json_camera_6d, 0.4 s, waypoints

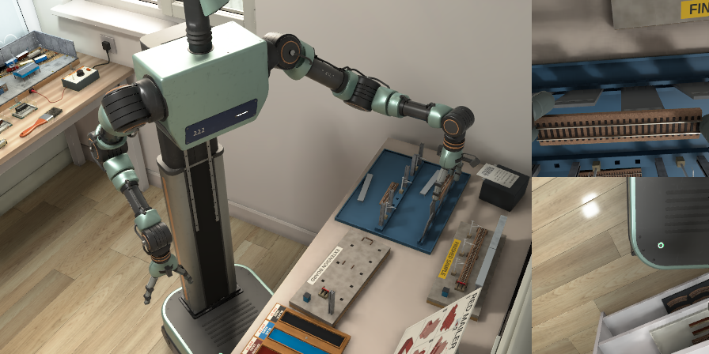R -309 354 1893, 3 77 64, 81 -40 43, 126, tips 0 -75 146, 12 74 147, -12 74 147. L 549 24 1828, 5 77 64, -61 53 -59, 112, tips 0 67 146, 12 -56 149, -12 -69 146. Base. Camera 2139, -4 -77 -64
{"right": {"position": [-0.309, 0.354, 1.893], "rotation": [-0.584, -0.504, 0.636, 0.811, -0.396, 0.431], "gripper": 0.126, "thumb": [0.000, -0.075, 0.146], "index": [0.012, 0.074, 0.147], "middle": [-0.012, 0.074, 0.147]}, "left": {"position": [0.549, 0.024, 1.828], "rotation": [0.789, 0.365, -0.494, -0.612, 0.531, -0.586], "gripper": 0.112, "thumb": [0.000, 0.067, 0.146], "index": [0.012, -0.056, 0.149], "middle": [-0.012, -0.069, 0.146]}, "base": [0.000, 0.000, 0.000]}

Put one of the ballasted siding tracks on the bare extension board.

{"right": {"position": [-0.309, 0.354, 1.893], "rotation": [-0.585, -0.504, 0.636, 0.811, -0.396, 0.431], "gripper": 0.126, "thumb": [0.000, -0.075, 0.146], "index": [0.012, 0.074, 0.147], "middle": [-0.012, 0.074, 0.147]}, "left": {"position": [0.412, 0.110, 1.792], "rotation": [0.768, 0.379, -0.516, -0.638, 0.511, -0.575], "gripper": 0.098, "thumb": [0.000, 0.058, 0.148], "index": [0.012, -0.056, 0.149], "middle": [-0.012, -0.054, 0.149]}, "base": [0.000, 0.000, 0.000]}
